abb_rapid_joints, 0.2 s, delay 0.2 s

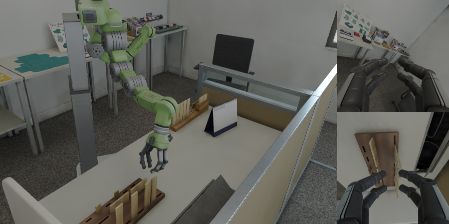R joints 79 32 41 28 14 -109 11, 106 -821 190, -32 -26 -91, 54 -84 5, 25, tips 18 -21 146, 18 20 147, -18 22 146, -18 -21 146. L joints 7 -26 69 90 73 105 -42, 422 481 452, 11 98 -15, 82 0 58, 20, tips 19 18 147, 18 -18 147, -18 -18 147, -18 18 147. Torso joints 717. Base. Camera -148 -1664 939, 31 82 -48, 94 -33 4
T_ROB_R: MoveAbsJ [79.4,32.1,41.1,28.2,13.9,-108.6,11.5], vmax, fine, tool0;
T_ROB_R: g_MoveTo 25.0;
T_ROB_R: Set_thumb [18.1,-20.6,146.2];
T_ROB_R: Set_index [18.4,20.4,146.6];
T_ROB_R: Set_middle [-18.4,21.5,146.1];
T_ROB_R: Set_ring [-18.4,-21.5,146.2];
T_ROB_L: MoveAbsJ [7.0,-25.5,69.3,89.8,72.5,104.6,-42.0], vmax, fine, tool0;
T_ROB_L: g_MoveTo 19.9;
T_ROB_L: Set_thumb [18.6,17.7,146.6];
T_ROB_L: Set_index [18.4,-18.2,146.6];
T_ROB_L: Set_middle [-18.4,-18.0,146.9];
T_ROB_L: Set_ring [-18.4,18.0,147.1];
Set_torso [717.3];
Set_base [0.0,0.0,0.0];

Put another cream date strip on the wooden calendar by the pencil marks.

T_ROB_R: MoveAbsJ [83.8,48.2,24.7,20.9,8.7,-96.3,4.6], vmax, fine, tool0;
T_ROB_R: g_MoveTo 25.2;
T_ROB_R: Set_thumb [18.1,-21.1,146.1];
T_ROB_R: Set_index [18.4,20.3,145.9];
T_ROB_R: Set_middle [-18.4,21.2,146.1];
T_ROB_R: Set_ring [-18.4,-20.8,146.1];
T_ROB_L: MoveAbsJ [7.1,-25.4,69.2,89.7,72.7,104.5,-41.9], vmax, fine, tool0;
T_ROB_L: g_MoveTo 19.8;
T_ROB_L: Set_index [18.4,-18.4,146.4];
T_ROB_L: Set_middle [-18.4,-18.5,147.3];
T_ROB_L: Set_ring [-18.4,18.6,147.5];
Set_base [0.0,-0.1,0.0];
